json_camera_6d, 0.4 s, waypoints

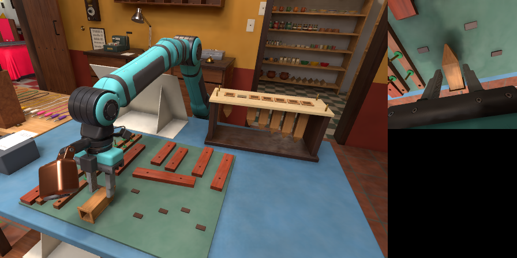R -242 158 554, -8 93 35, 95 18 -27, 43. Base. Camera 1248, 4 -88 -47
{"arm": {"position": [-0.242, 0.158, 0.554], "rotation": [0.312, -0.305, 0.900, 0.946, 0.184, -0.265], "gripper": 0.043}, "base": [0.000, 0.000, 0.000]}

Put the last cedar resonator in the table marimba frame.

{"arm": {"position": [-0.243, 0.177, 0.564], "rotation": [0.312, -0.305, 0.900, 0.946, 0.184, -0.265], "gripper": 0.043}, "base": [0.000, 0.000, 0.000]}
